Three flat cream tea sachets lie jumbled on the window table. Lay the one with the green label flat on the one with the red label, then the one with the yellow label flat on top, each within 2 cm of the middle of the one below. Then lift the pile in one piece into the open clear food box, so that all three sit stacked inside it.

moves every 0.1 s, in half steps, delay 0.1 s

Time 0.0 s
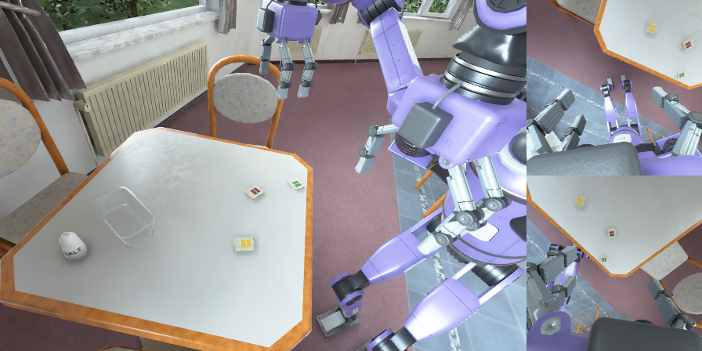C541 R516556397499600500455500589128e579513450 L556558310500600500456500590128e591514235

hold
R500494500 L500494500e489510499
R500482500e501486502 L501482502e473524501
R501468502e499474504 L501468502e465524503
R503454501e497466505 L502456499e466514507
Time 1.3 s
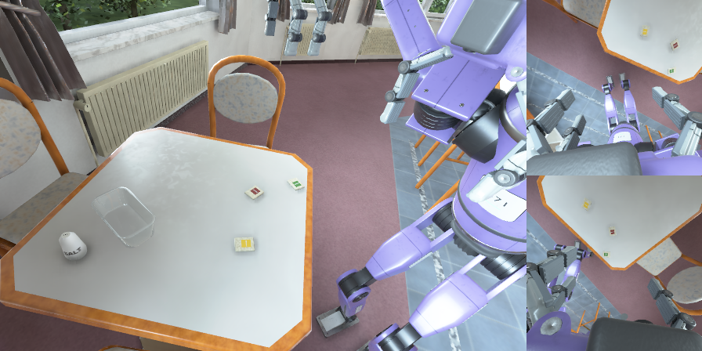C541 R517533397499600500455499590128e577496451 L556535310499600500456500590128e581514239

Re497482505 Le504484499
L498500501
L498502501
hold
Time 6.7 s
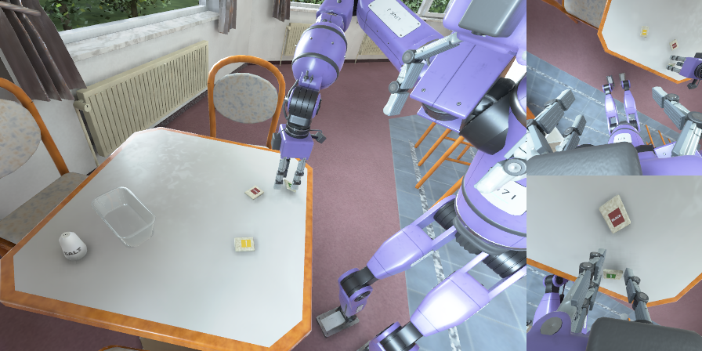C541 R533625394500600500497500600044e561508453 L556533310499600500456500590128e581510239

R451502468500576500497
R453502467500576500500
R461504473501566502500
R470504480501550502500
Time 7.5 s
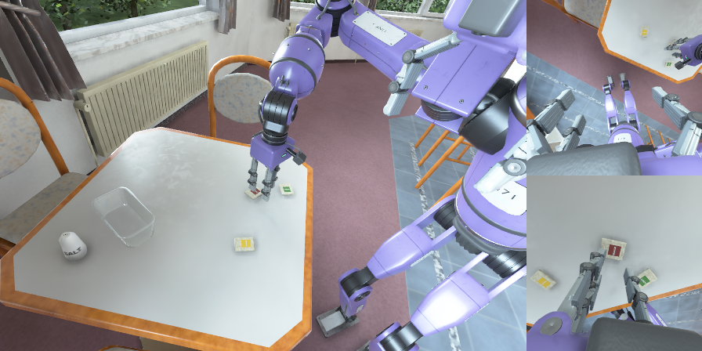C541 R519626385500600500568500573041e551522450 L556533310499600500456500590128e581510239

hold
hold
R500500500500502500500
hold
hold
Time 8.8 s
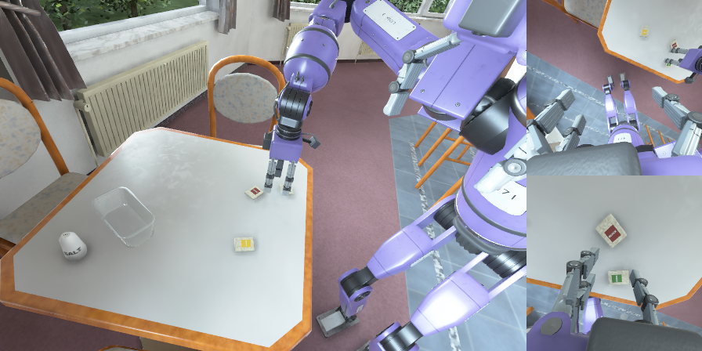C541 R530626392500600500502500600066e558513452 L556533310500600500456500590128e581510239

R511510509500468500500
R508512504501484497500
hold
R500502500
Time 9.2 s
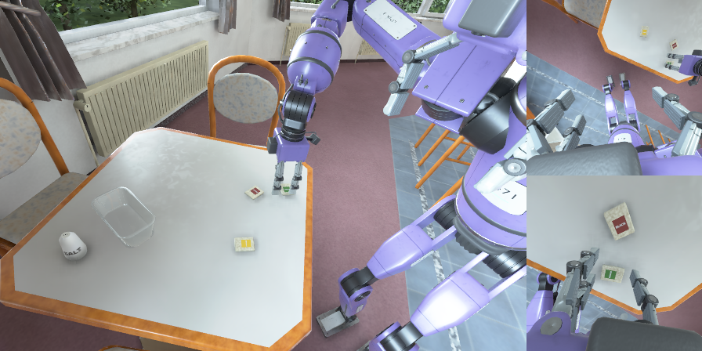C541 R532628394501600500480500598066e559512453 L556533310499600500456500590128e581510239

hold
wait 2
R500514500
R501526502500498500500
R503526501
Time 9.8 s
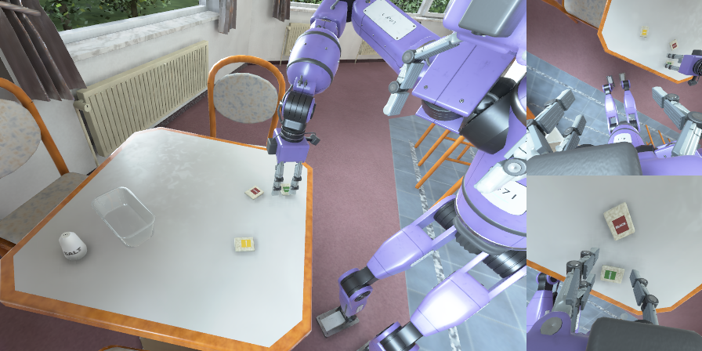C541 R532629394501600500480500598066e558513453 L556533310499600500456500590128e581510239

R500518500
R500510500
hold
hold
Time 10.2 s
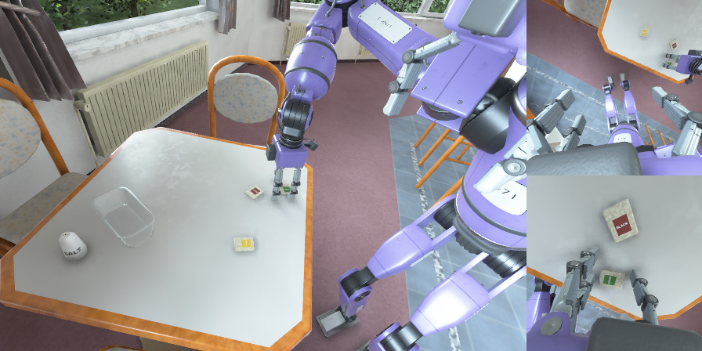C541 R532633394501600500479500598066e556516452 L556533310499600500456500590128e581510239

R500500500501500502475
hold
hold
hold
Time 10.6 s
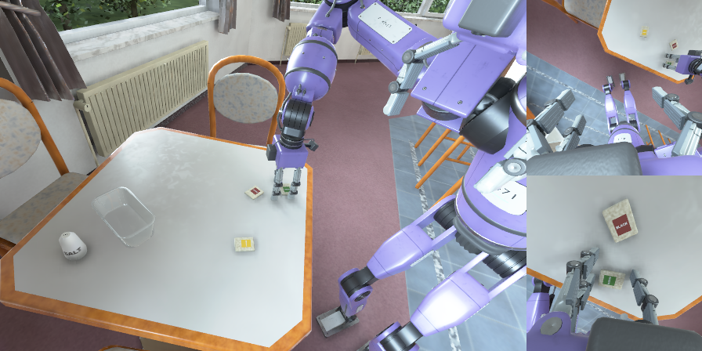C541 R532633394500600500479500598066e556516452 L556533310499600500456500590128e581510239

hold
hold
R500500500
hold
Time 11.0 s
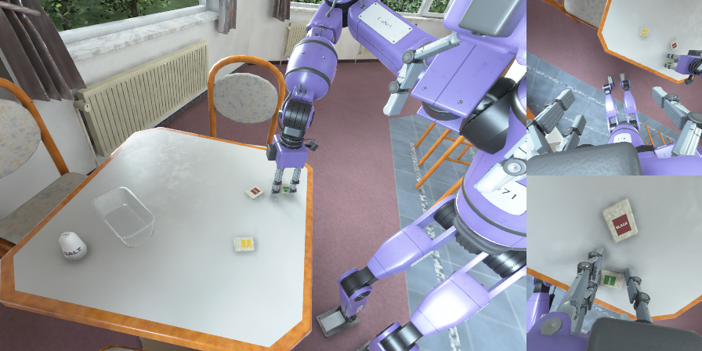C541 R532633394500600500479500598045e556516452 L556533310499600500456500590128e581510239

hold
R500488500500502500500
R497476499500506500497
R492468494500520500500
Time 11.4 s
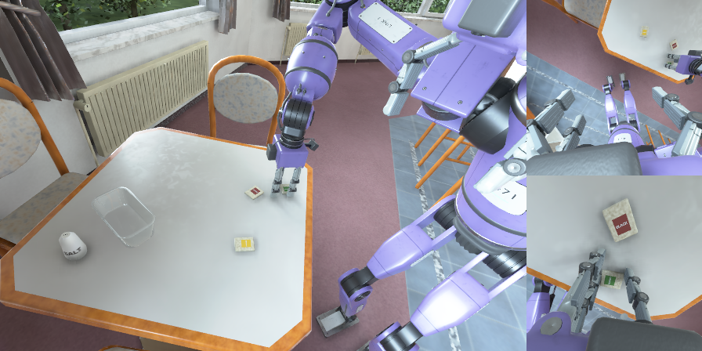C541 R532632394500600500480500598043e557515453 L556533310500600500456500590128e581510239

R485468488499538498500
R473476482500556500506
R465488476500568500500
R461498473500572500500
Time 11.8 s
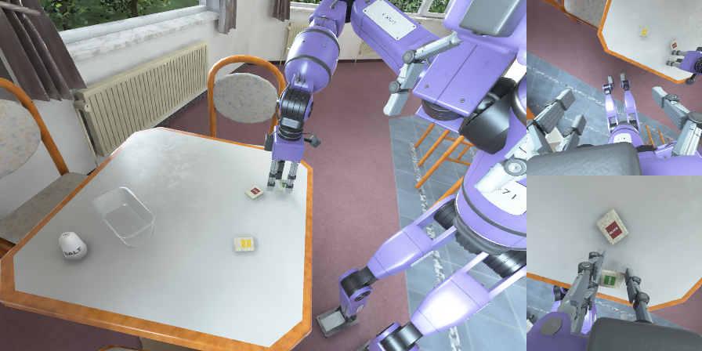C541 R529626392500600500507500600045e558514452 L556533310499600500456500590128e581510239

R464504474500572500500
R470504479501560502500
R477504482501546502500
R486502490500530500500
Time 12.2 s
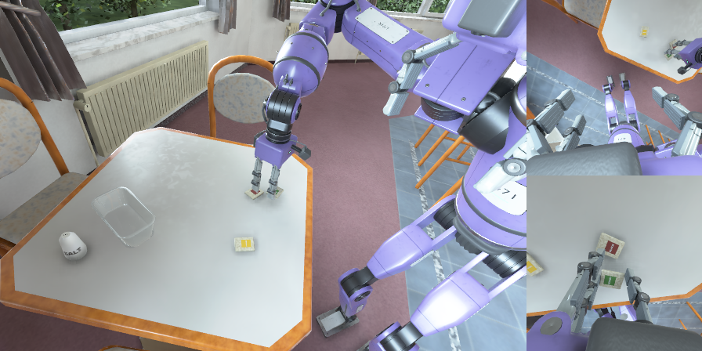C541 R521626386500600500555500583046e552520451 L556533310499600500456500590128e581510239

R492502494498516501500
hold
R500500500500502500500
hold
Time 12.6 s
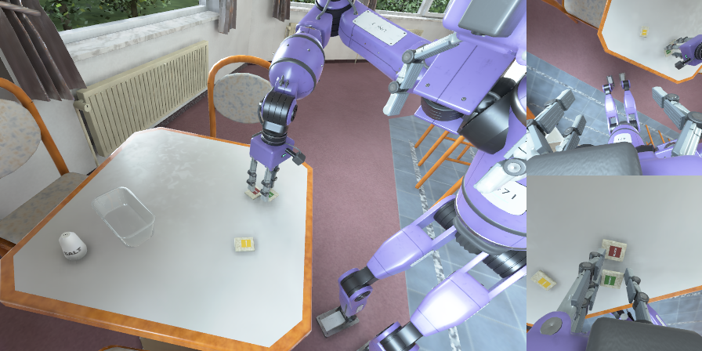C541 R519626385500600499567500574043e551522450 L556533310499600500456500590128e581510239

hold
R500500500500500500508
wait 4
R486498509
R472498518
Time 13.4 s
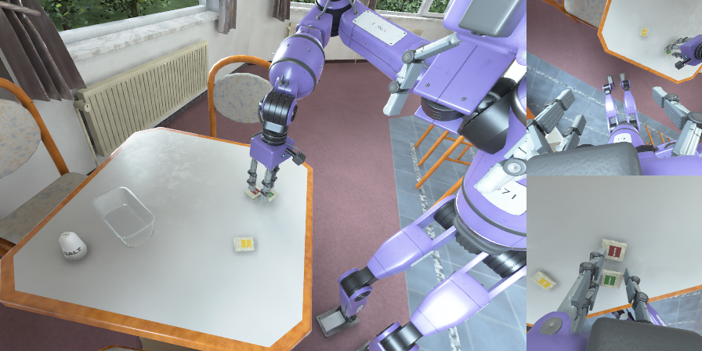C541 R519626385500600500568500574042e551522450 L556533310499600500456500590128e581510239

R460506526
R456516527
R465520522
R475518515
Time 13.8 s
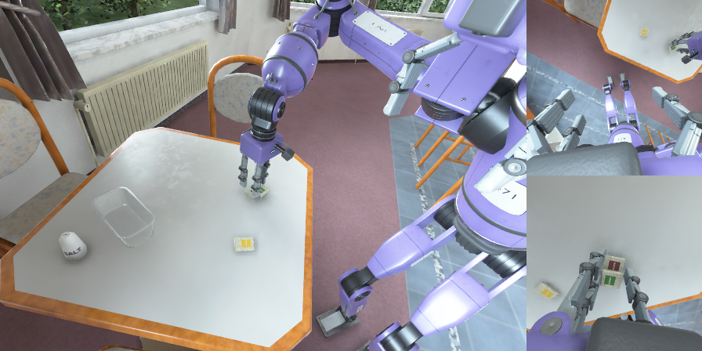C541 R511628390500600500568500574042e551523450 L556533310499600500456500590128e581510239

R488516508
R495512504501500502524
R498506501
R500502500500500500500
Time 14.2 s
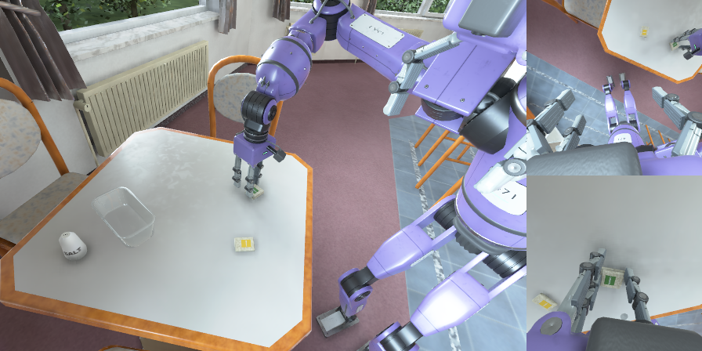C541 R508631392500600500568500574042e550525450 L556533310499600500456500590128e581510239

hold
hold
hold
hold
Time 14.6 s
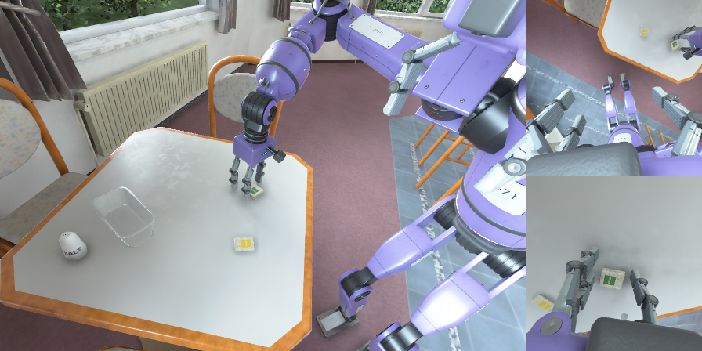C541 R508631392500600500568500574066e550525450 L556533310499600500456500590128e581510239

hold
R499486496500502500500
R500474487500506500500
R499472460500518500500
R498476431500532500500
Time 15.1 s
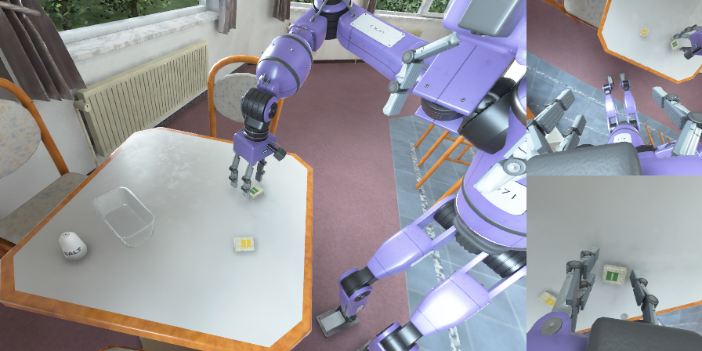C541 R508628390500600500571500571066e550524450 L556533310499600500456500590128e581510239

R496484406500542500500e455544466
R497494391502546499500e442554452
R499498382502548499500e438568441
R497502385500548500500e442570435
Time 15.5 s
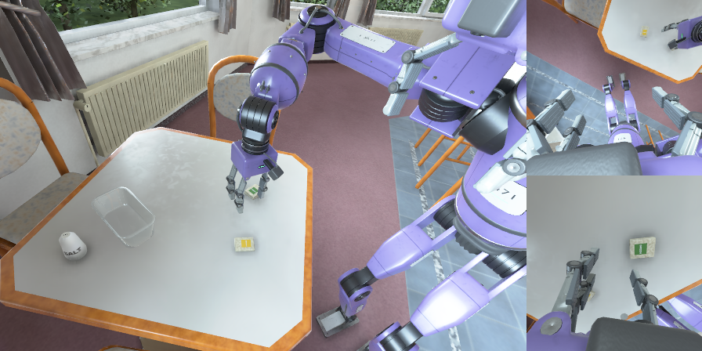C541 R507625369500600500589500545066e541533443 L556533310499600500456500590128e581510240

R499510401500544500500e451556434
R501514420500536500500 L500502500501500497500
R498508450498524501500
R501512478498512501500 L500500500500500500500
